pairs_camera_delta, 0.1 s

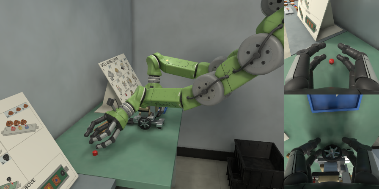R 47 92 1112, -7 100 3, 96 8 -27, 55, tips 19 -35 147, 18 35 147, -18 35 147, -18 -35 147. L -171 158 794, -67 59 -44, -66 -22 72, 30, tips 18 23 147, 18 -23 147, -18 -23 147, -18 23 147. Base. Camera 1245, -1 -96 -29

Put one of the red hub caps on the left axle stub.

R: position x=+0 y=+0 z=+0 grip=+15 thumb thumb_x=+0 thumb_y=-8 thumb_z=+0 index index_x=+0 index_y=+8 index_z=-1 middle middle_x=+0 middle_y=-11 middle_z=-3 ring ring_x=+0 ring_y=+10 ring_z=-3 | L: position x=-1 y=+18 z=+6 rotation rx=-0.5 ry=-0.4 rz=-0.1 grip=+1 thumb thumb_x=+0 thumb_y=+0 thumb_z=+0 index index_x=+0 index_y=-1 index_z=+0 middle middle_x=+0 middle_y=-1 middle_z=+0 ring ring_x=+0 ring_y=+1 ring_z=+0 | base forward=+0 left=+0 turn_left=+0.0
